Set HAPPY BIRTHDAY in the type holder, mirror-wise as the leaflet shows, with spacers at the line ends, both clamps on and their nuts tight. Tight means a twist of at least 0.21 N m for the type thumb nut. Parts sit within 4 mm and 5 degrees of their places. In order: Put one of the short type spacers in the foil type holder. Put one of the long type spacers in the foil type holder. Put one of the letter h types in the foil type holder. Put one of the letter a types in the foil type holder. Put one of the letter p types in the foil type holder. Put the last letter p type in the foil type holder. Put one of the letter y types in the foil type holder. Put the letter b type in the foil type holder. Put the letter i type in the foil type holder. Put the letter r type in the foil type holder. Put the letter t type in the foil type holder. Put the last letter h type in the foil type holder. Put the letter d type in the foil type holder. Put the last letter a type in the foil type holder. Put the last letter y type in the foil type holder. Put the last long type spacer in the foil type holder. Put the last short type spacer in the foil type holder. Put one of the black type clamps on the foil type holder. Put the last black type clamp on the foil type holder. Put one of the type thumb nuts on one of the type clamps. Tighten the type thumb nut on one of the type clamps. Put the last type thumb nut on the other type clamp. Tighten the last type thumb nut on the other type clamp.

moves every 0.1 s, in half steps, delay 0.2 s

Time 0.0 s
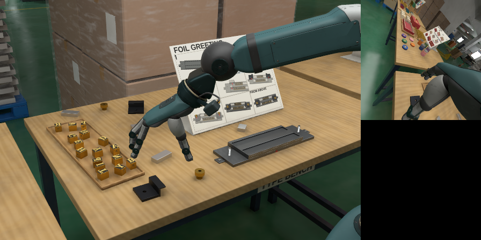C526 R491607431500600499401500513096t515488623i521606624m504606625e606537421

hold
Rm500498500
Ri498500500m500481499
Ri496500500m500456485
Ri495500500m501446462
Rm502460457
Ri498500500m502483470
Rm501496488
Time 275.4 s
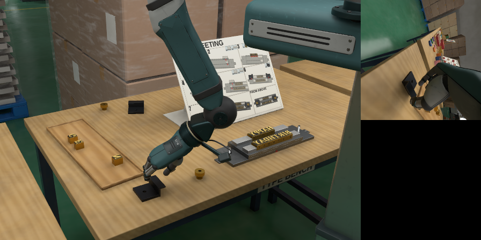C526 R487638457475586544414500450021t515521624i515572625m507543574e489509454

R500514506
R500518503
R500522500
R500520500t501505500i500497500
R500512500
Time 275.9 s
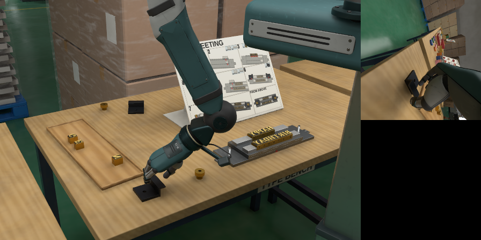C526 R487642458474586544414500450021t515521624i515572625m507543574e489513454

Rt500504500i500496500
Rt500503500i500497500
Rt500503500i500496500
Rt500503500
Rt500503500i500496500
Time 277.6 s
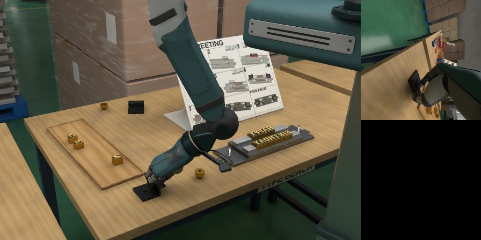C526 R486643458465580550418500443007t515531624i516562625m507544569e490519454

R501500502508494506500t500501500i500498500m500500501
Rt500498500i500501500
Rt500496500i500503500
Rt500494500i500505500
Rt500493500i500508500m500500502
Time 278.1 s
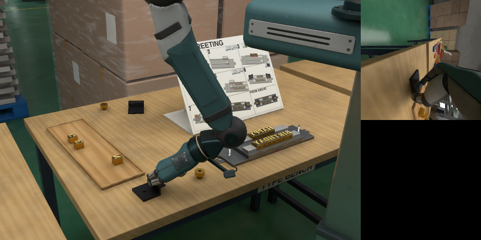C526 R486643459456572554423500437009t515530624i515563625m507544568e491523453

Ri500506500
Rm500500502
Rm499500504
Rt500499500
R500498500t500494500i500505500
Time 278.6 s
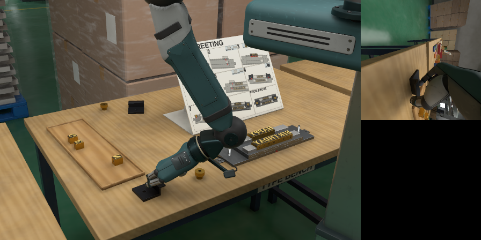C526 R486643459456572554423500437020t515522624i515571625m507543572e491523453

R497488497t500483500i500517500m500500501
R495478497492506499500t500483500i500517500
R493478501469526501500
R494486505443548499500
R494490508429562501500
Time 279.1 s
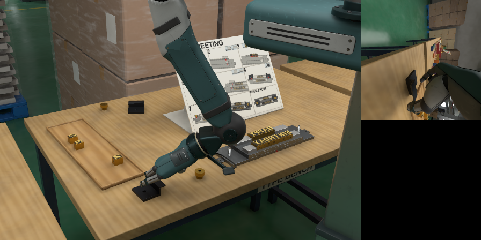C526 R486640458460577550418494443045t515506624i515589626m506543574e490519454

R497490508422568501500
R498492510422570504500
R498494510423570506500
R499496511423572506500
R502498511423572506500
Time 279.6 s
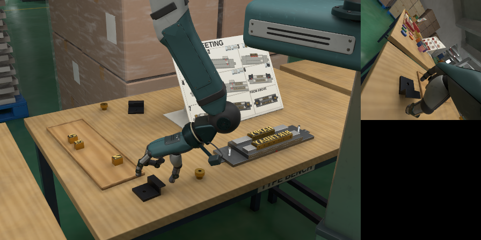C526 R485639458475597507404475510048t515504624i516590625m506543574e490514461

R504498510427568507500
R504498507434562507500
R502500506450548506500
R502500506467532505500
R501500504484516503500
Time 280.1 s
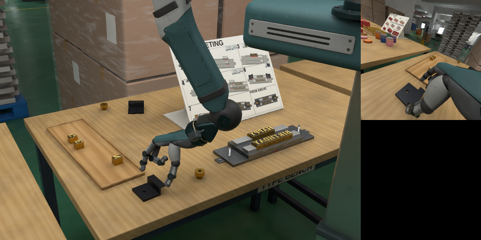C526 R485638459462587467429496570048t515504624i516590625m506543574e491515466

hold
hold
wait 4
R503510500
R503520500
R501526502
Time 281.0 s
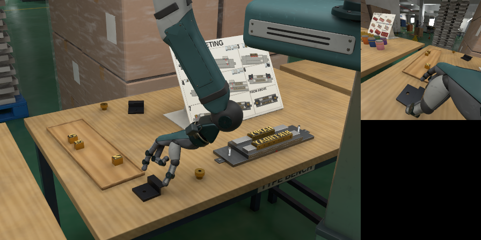C526 R485638459459584464434500575048t515504624i516590625m506543574e492516467

R501522502t500506500i500495500
R503514503
Rt500505500i500495500
Rt500504500i500495500
R500500500t500504500i500495500
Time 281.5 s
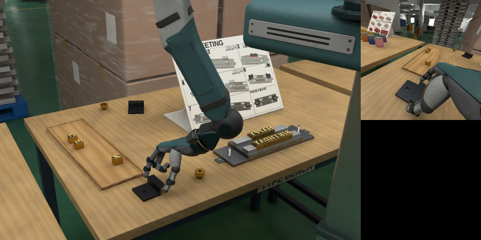C526 R486643459459584464434500575041t515509624i516585625m506543574e493521467

Rt500504500i500495500
Rt500499500i500499500
Rt500503500i500495500m500500499
R500500500500500497500t500507500i500492500m500500497
R498500501506492492500
R496498501514482485500t501508499i501492499m500500497
R490496501527466476500t500508499i501492499m500500497
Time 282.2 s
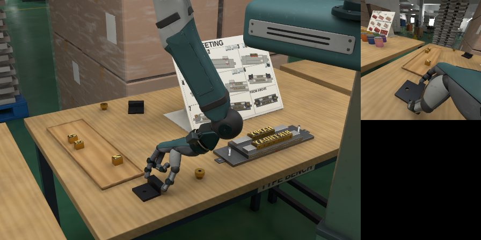C526 R486643459460584464434500575036t515512624i515581626m506543572e492519467

R484496500539450469500m500500497
R482496500548436469500m500500497
R483496499549430474500
R485498495548430482500m500500497
R486498493545434488500
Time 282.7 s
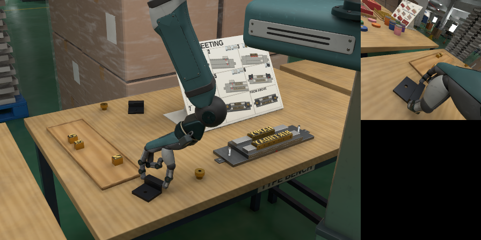C526 R484643461491598484409499542035t516512624i515581625m506544568e490507465

R490500495534448494500m500500497
R496500495523466499500
R497500497511482501500
Rm500501499
hold
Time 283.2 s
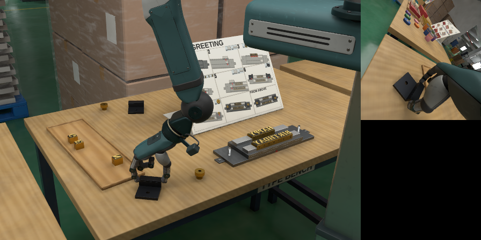C526 R482643461499599514400500497035t516512624i515581625m506544564e489505461

hold
Rt500514499i501486499m500500501
Rt501523497i502478497
Rt501525496i502476496
R502498499t501526496i502475495m500501499
R502496499
R500490500
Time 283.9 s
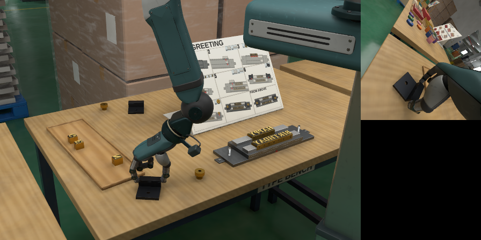C526 R481643461499599514400499496034t515513624i515580626m506544564e489505461

R500482500t501526495
R501474502
R505456506500502500500
R512436516500506500500
R531432539499516498500
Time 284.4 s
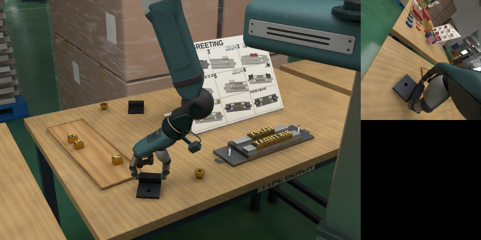C526 R482639461499599514400500497035t515513624i515580626m506545563e489499462

R552442563497526500500
R566464583497534500500
R573484593498540501500
R578496596498544501500
R579498598499546498500
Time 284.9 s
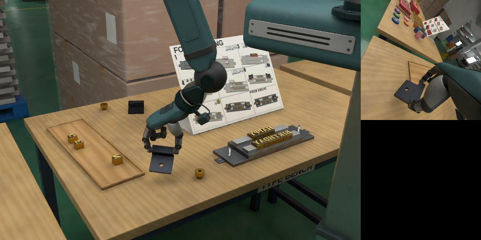C526 R493625474502599512401500517034t514513624i515580626m506545563e494490479

R581498599499546498500
R579500601500548500500
R581500599500548500500
R578500596500546500500
R568500584500538500500
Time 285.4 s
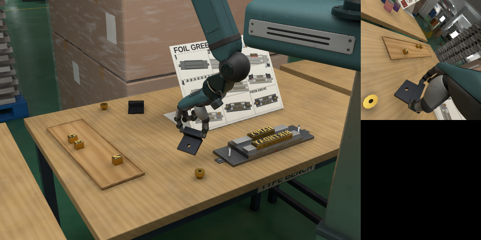C526 R513625498506599509417500555034t514513624i515580626m506545563e512491507

R556500568500530500500
R539498548500522500500
R527498532500514500500
R514498517
hold
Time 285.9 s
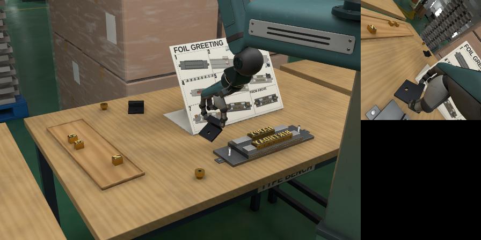C526 R526625515507600506435500576034t514513624i515580626m506545563e527490520

hold
hold
B499500500
B490500500
B475500500
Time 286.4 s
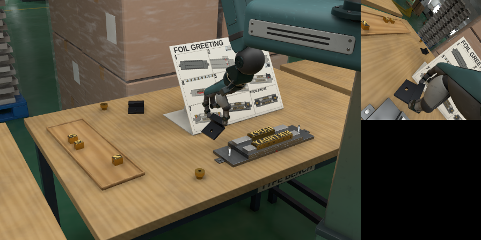C526 R528625516508600506436500577034t514513624i515580626m506545563e528490520

R503496497501500502500 B461500500
B456500500
B461500500
B474500500
R495502504
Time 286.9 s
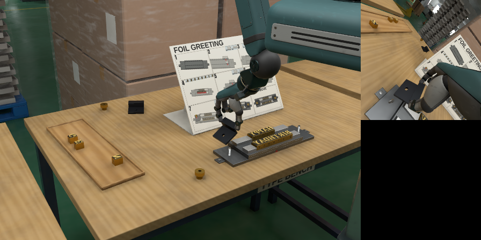C526 R540625506507600506436500577034t514513624i515580626m506545563e541490509

hold
hold
R500498500
hold
hold
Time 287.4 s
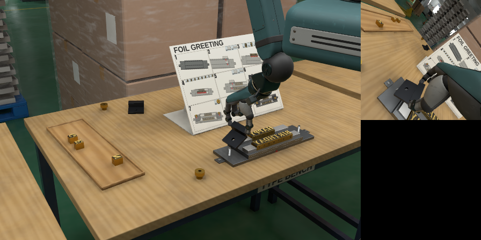C526 R542626503508600506436500577034t514513624i515580626m506545563e543490507

hold
R500492500
R500484500
R499486498
R497496500
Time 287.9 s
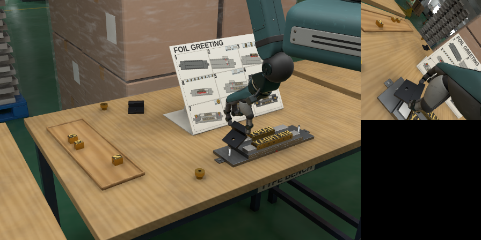C526 R543624503507600506436500577034t514513624i515580626m506545563e543489507

R497506500
R498512501
R500510500
hold
hold
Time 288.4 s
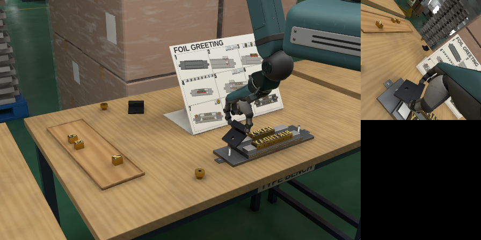C526 R542625503507600506436500577034t514513624i515580626m506545563e543490507

hold
hold
hold
hold
R496506495497504503500t503525496
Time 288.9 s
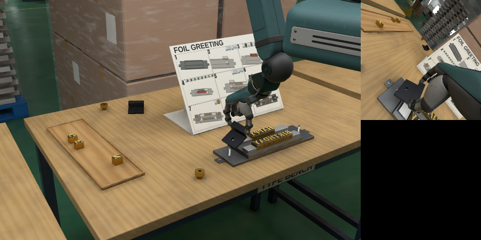C526 R542626503507600506436500577034t514513624i515580626m506545563e543490507

R492516494494506505500
R491520492494508508500
R491520492495508507500
R493514495497506505500
R497508500
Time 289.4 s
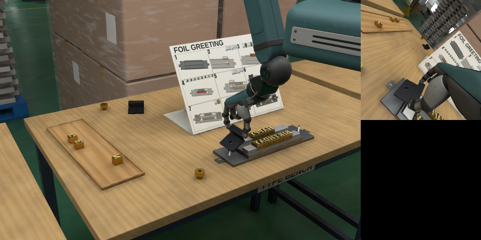C526 R541629502504600503440500580035t515513625i515580625m506545563e541494506

R503506500500500500500
R507504502
R507504505502500499500
R508504506502500499500
R508504506
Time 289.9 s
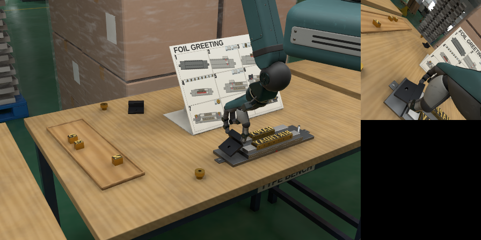C526 R541631502503600502442500581035t515513625i515580625m506545563e542496507

R507504505500500497500
R508504503
R508506503502500499500t501526495
R508506503502500499500
R505506503
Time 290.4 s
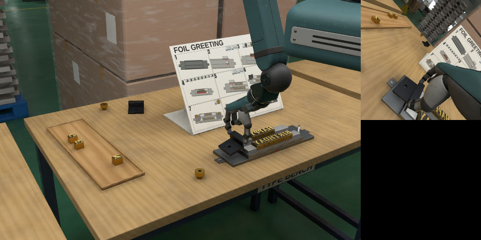C526 R543633503505600503442500581035t516513625i515580625m506545563e544498508

R504508502
R501508502t499525495
R501510502
R501514502
R503516500
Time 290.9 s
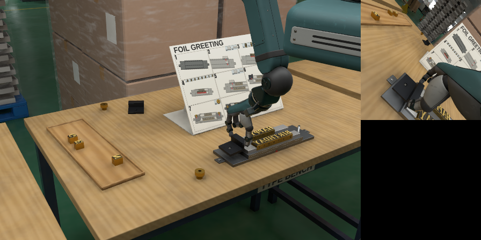C526 R543635504505600503442500581035t515513624i515580625m506545563e544500508

R503516500
R501512502
R500510500t500519497i502481497
Rt500507500i500493500
Rt501499500i500501500
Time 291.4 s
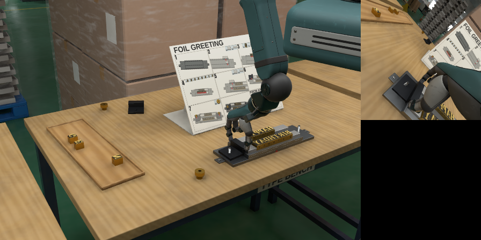C526 R544639504505600503442500581035t514513624i515580626m506545563e544504508

Rt501497500i500503500
Rt500495500i500505500
Rt500492500i500508500m500499505
Ri500506500m500498507
Ri500502500m500498508
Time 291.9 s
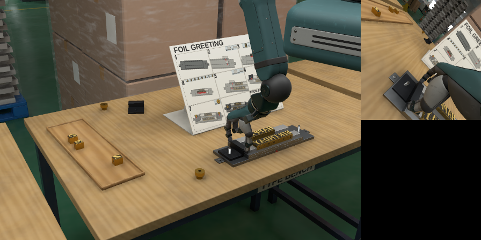C526 R544640504505600503442500581041t515509625i515585626m506545563e544504508

Rt501500500m500500506
Rt500502500m500500504
hold
hold
R500490500t500499500i500501500m500500501
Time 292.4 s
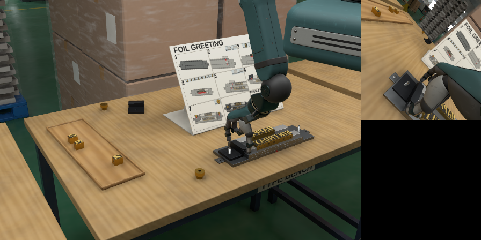C526 R544640504505600503442500581046t515505625i515588626m506543573e544504508

R501476502502498499500
R495456507506492498500
R488438513512484495500
R475422529526466488500
R464416541540450479500
